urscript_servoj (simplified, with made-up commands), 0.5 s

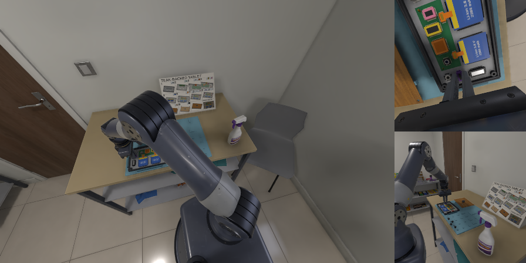R joints -44 53 69 0 58 134, 451 375 28, 0 0 -100, -100 1 0, 10. Torso joints 429. Base. Camera 15 136 675, 61 -16 -77, -25 -97 0
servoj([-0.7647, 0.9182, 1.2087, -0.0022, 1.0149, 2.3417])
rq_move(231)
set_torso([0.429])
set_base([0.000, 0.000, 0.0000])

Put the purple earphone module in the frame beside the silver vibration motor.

servoj([-0.7625, 0.9210, 1.2140, 0.0018, 1.0022, 2.3374])
rq_move(196)
set_base([0.000, 0.000, -0.0003])
